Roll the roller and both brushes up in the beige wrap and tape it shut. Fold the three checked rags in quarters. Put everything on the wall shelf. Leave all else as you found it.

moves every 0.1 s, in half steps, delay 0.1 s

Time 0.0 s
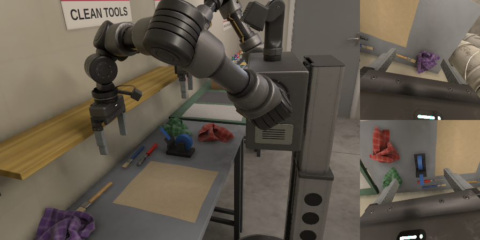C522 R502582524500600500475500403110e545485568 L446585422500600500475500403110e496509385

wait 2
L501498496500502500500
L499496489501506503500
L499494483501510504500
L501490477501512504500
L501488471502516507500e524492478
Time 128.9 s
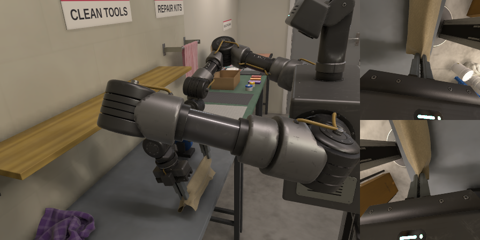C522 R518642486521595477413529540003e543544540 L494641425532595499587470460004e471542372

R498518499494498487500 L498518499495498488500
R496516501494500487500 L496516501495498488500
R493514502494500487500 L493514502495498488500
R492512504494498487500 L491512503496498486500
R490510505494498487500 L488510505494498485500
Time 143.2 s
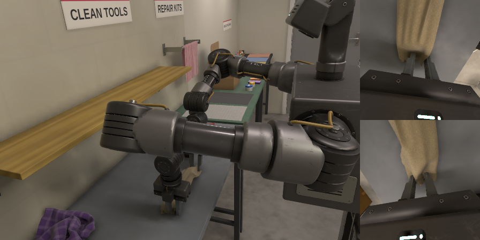C522 R504657491492599493407496537022e539556539 L483657429498599510593506463023e469552374

R504506501501500498496 L503506499500500500495
R504504499
R504506499 L503504499
hold
R504506501501500498495 L503506499499500497496
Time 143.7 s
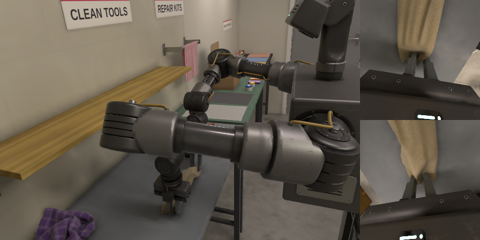C522 R505657491492599493407496537019e539556539 L483657429497599511593506463018e469552374

hold
R504506499 L503504499
hold
R504506499499500497493 L503506499498500499493
R504506499499500497493 L503506499498500499493
R504506499 L503506497
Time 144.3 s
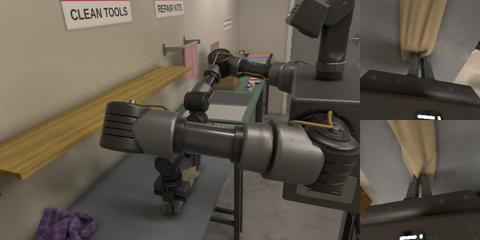C522 R505657491493599493407496538006e540556540 L483657429498599510593506463006e469552374

R504504499501500498495 L503506497
R504506499
R503506499
L504504499
L503506499
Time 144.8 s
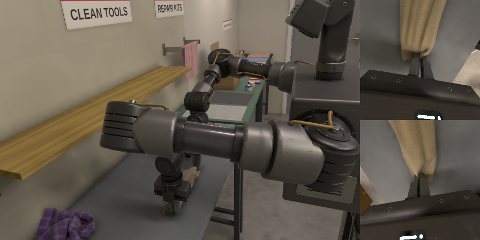C522 R506657491493600493407496538003e539556539 L484657429498599510593506463006e469552374

L503506499
hold
hold
L501504498
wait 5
R502504501 L503502499499502497497
R502500501 L500500500
R502496501499500496500 L500494500499500497500
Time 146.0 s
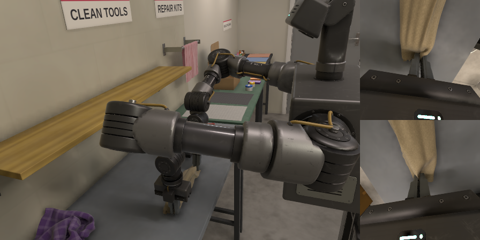C522 R506657491493600493407496538003e540556540 L484657428499599510593505463003e469552374

R500490500 L500490500497500495500
R497486501499500496500 L497486501497500495500
R500486500497498495500 L497486501497500495497
R499486502497498495500 L497486501498500493500
R499486502497500495500 L496486501498500493500
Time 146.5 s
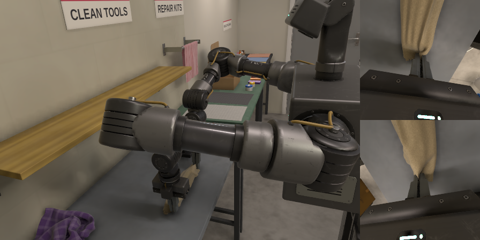C522 R506654491497600492407501537003e540554539 L483654429503600508593500463003e469550373

R497488501497500495500 L495488503498500493500
R497488501496500494500 L495488503498500493500
R498488499496500492500 L495488503498500493500
R497486501496500492500 L495486503498500493500
R498486499496500494500 L495488503498500493500
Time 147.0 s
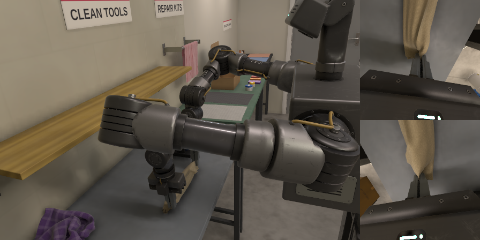C522 R505650491503599489407507537003e540552539 L482650429510599506593493463003e470548373

R497488501496500494500 L495488503498500493500
R499488502498500493500 L495488503498500493500
R500488500496500492500 L495488503498500493500
R498488499496500492500 L496488501498500493500
R497488501498500493500 L496488501496500492500
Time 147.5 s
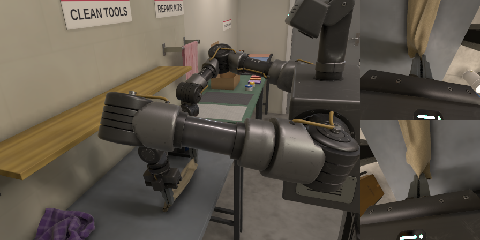C522 R504647492509598485408514537003e540550538 L480647430516599505592487463003e470547373

R499490502497500495500 L496490501498500493500
R500494500497500495500 L497494501
L497498501499500497500
hold
L501500498
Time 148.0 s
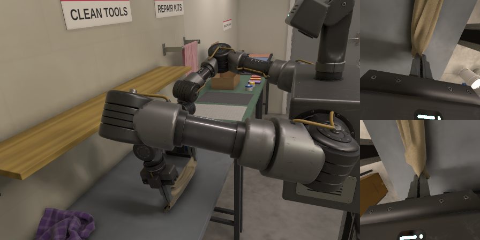C522 R504645492513598484409518536003e539550538 L479645430521598503591482463003e470547374

hold
hold
hold
R500502500 L500502500
R499504502 L498504499
R499508502 L497508501
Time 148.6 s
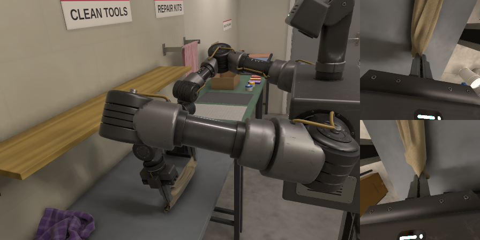C522 R504646492513598484409518536003e539550538 L479645430521598503591482463003e470547374

R497510501499500497500 L497512501499500497500
R497512501 L497514501
R497512501499500497500 L497512501499500497500
R496512501499500496500 L497510501497500495500
R496512501497500495500 L496510501497500495500
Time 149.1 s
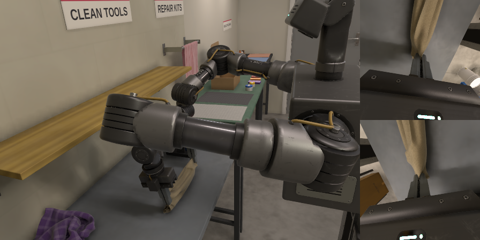C522 R503649492515597483409520536003e538553536 L479649431523597502591480463003e470549375

R496510501497502495500 L495512503497500495500
R495510503497500495500 L495512503497500495500
R497508503499500496500 L496508501
R497506501 L498504499499500497500
R500502500501500498500 L500502500
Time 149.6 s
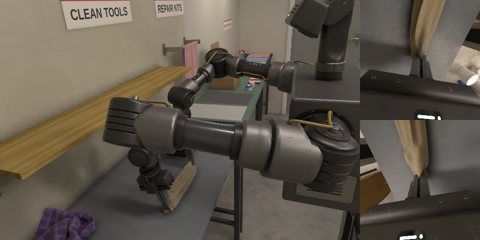C522 R502651493519596481410525536003e536555535 L477651431526596500590475464003e470552378

hold
R500500500
hold
R500500500500500500521 L500500500500500500521
R500498500
L500498500
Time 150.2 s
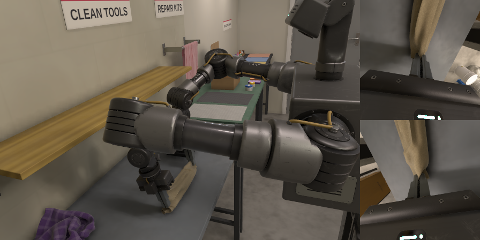C522 R502652493520596482410525536006e536555534 L477651431527596500590475464013e470552378

hold
hold
R503498499
hold
L503498499
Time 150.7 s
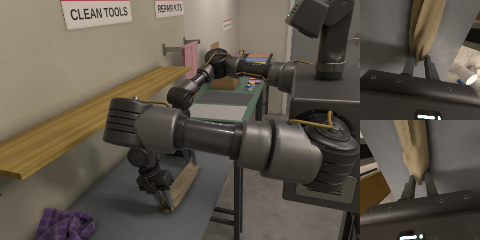C522 R502651493520596481410525536024e536555534 L477651431527596500590475464024e470552378

hold
R503498505 L497498495
R505498510 L495498490503500499500
R507496517 L492496480504498499500
R510492522501498503506 L490492473506498500506
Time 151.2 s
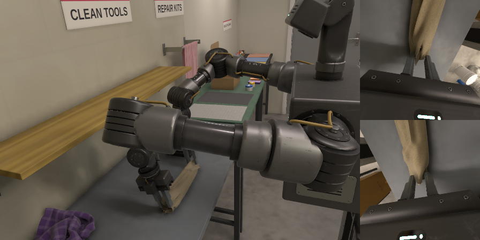C522 R503651494520596481410525536024e537554536 L477651429527596501590475464024e469551374

R508482515503500505500 L494482481508500502500
R504474506503500509513 L499474491508500507512
R503468499503500511500 L503470499508498509500
R502468494503500511518 L506468502508498509506
R499468489503500509500 L508468507508500507500
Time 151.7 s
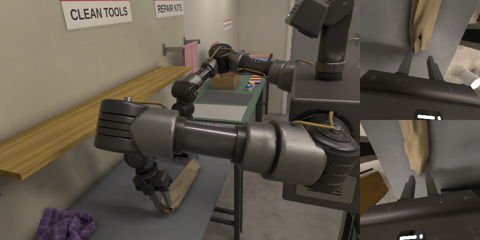C522 R504645497513598484409518537039e542549540 L476645426522597508591482463042e469547365

R498470487501500509504 L508472513508500507507
R497474484499500508500 L511476518506500506500
R494474481499502510505 L513480523506500506506
R494476479499502508500 L515480526506500506500e506482508
R495478477499500508504 L513480525506500506506
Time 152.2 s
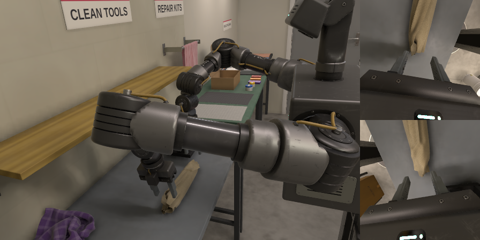C522 R503637492504599484408510537051e544544541 L479638431516598515592491462055e470543364

R493476477499500508500e502480494 L513480525507500504500
R495476477499500508504 L512482527507500504506
R495476477499500508500 L512482527506498506500
R494478481499500508500 L513482525504498506500
R494482485500500506500 L511486518505500504500
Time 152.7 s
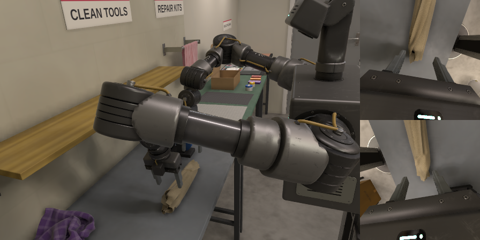C522 R502631486496599484407502537059e544540539 L482633438510597521593498463067e471539367

R497488489499500504500 L507490511
L503496505
L501498503500500500503
hold
L500500500
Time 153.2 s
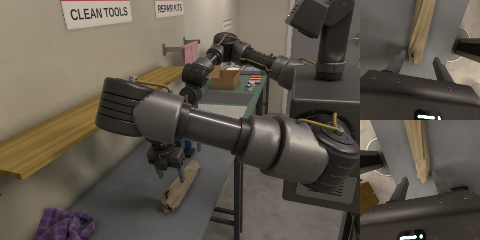C522 R501629484494598483407500537059e544539539 L483631440509597522593500463067e472539368

hold
hold
hold
R499498504501506503500
R498494512501512504500
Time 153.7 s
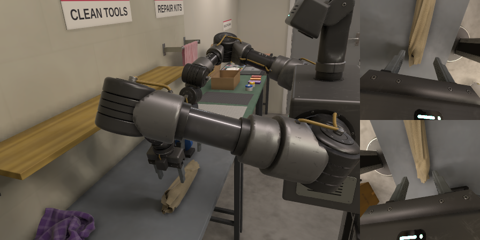C522 R501629484493598483407500538059e544539539 L483631440509597522593500463070e472539368

R498490520500520506500
R495488528501528509497
R494486530501530509500
R494486530501532509500
R494486532503532509500
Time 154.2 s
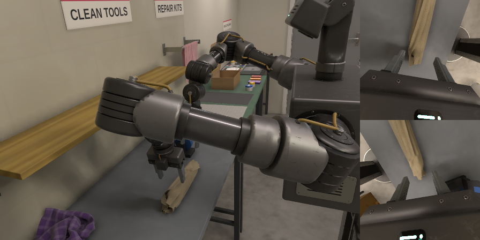C522 R500626491483598487419494558056e550538545 L483631440509597522593500463070e472539368

R494486532503532509500
R494488530501530509500
R494488532501530509496
R494486532501532509500e513486504
R494486532503532509495
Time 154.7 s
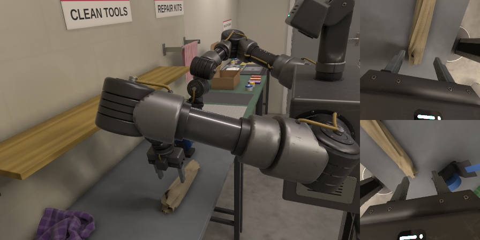C522 R498622500472596495440486579052e554536548 L483631440509597522593500463070e472539368

R494488532501530511500
R491492533500530513500
R489496532499530515500
R485498533497528516500
R483502532494526519500
